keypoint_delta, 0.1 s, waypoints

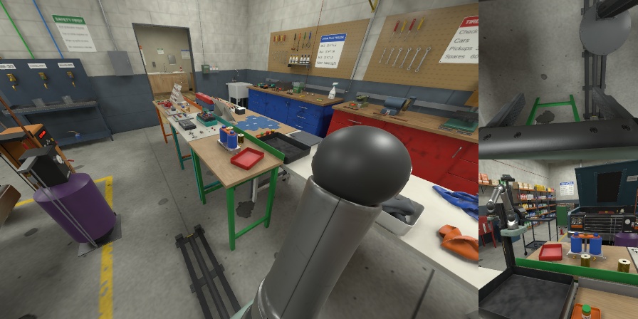R 338 532 412, 0 100 0, -84 0 -55, 110. Base. Camera 694, 0 55 84, 100 0 0

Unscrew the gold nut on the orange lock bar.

R500500500500500501500500501 B544501473
